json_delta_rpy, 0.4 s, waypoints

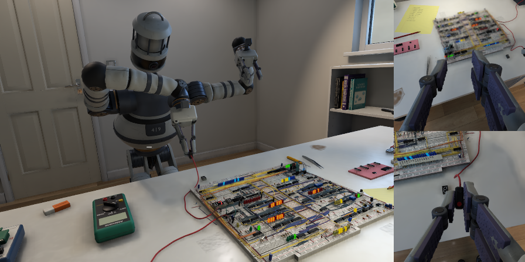R 462 13 95, 59 -12 -80, -21 -98 -1, 11. L 367 333 303, 78 -26 -57, -31 -95 0, 35. Camera 1175 -260 339, -89 38 -24, 40 91 -6

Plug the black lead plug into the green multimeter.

{"right": {"position": {"x": 24.5, "y": -67.6, "z": -0.8}, "rotation": {"roll": -0.3, "pitch": 0.5, "yaw": 27.5}, "grip": 0.00}, "left": {"position": {"x": 0.0, "y": -0.4, "z": 0.2}, "rotation": {"roll": 0.1, "pitch": 0.0, "yaw": 0.1}}}
